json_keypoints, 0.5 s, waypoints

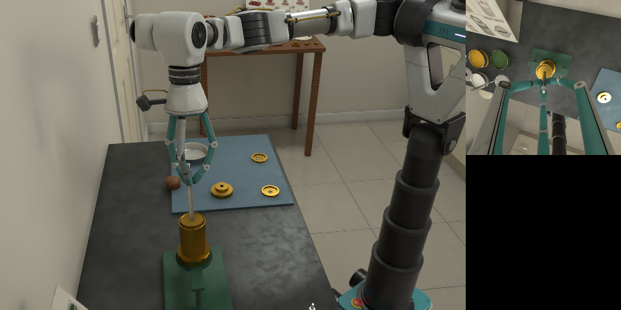R 708 -120 301, 9 15 -98, -72 -68 -17, 4, tips 0 -8 199, 9 5 200, -7 4 199. Base. Camera 1084 532 831, -51 -68 -53, -80 60 0
{"arm": {"points": [697.1, -137.6, 419.7, 716.8, -111.5, 303.6, 699.3, -128.1, 299.4], "thumb": [0.0, -7.7, 198.7], "index": [9.1, 4.9, 199.6], "middle": [-6.6, 4.1, 199.0]}, "base": [0.0, 0.0, 0.000]}

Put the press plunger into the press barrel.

{"arm": {"points": [713.6, -109.2, 366.0, 723.0, -99.7, 246.1, 705.3, -116.7, 245.8], "thumb": [0.0, 3.5, 194.6], "index": [-9.1, -5.9, 191.6], "middle": [11.1, -4.0, 191.1]}, "base": [0.1, 0.1, 0.000]}
